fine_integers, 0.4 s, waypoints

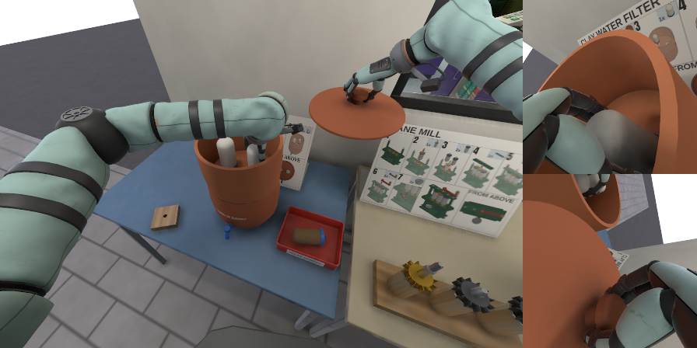R 691 -180 418, 43 -7 -90, 15 99 0, 23, tips 13 20 104, 18 55 105, 4 55 105. L 574 88 290, 0 -1 -100, -84 -55 1, 57, tips 13 -4 105, 18 -74 105, 3 -74 105. Base. Head 8 38. Camera 156 11 654, 68 10 -72, 13 -99 -2
69138,-18010,41754,2027,26847,-486,2260,1296,1984,10400,1843,5549,10495,428,5460,10469,57410,8808,28979,27559,-14861,13,5726,1267,-442,10469,1795,-7410,10545,298,-7445,10522,0,0,0,1315,6622

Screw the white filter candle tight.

69031,-18068,42033,2023,26834,-474,741,1460,4058,9806,1695,3699,9817,429,4920,10186,57447,8835,29209,29581,-10593,-16,4692,1267,-842,10469,1793,-6742,10544,299,-6784,10524,10,-20,0,1336,6610
